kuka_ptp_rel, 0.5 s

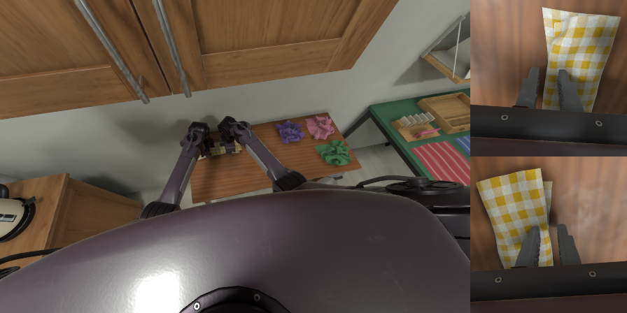R joints 22 -3 -18 61 -27 -82 -45, 523 -64 793, 1 0 -100, -100 0 -1, 21. L joints 20 -8 -19 62 1 -83 -70, 526 51 793, 0 0 -100, 100 0 0, 22. Torso joints 837. Base. Head -12 63. Camera 116 -13 1528, 44 -9 -89, -20 -98 0

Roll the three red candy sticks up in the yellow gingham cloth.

R: PTP_REL {A1 -0.73, A2 -0.48, A3 1.26, A4 3.02, A5 -1.01, A6 -2.70, A7 0.17}
R: GRIP(20.6)
L: PTP_REL {A1 -0.33, A2 0.19, A3 -0.08, A4 2.73, A5 -0.14, A6 -2.29, A7 0.15}
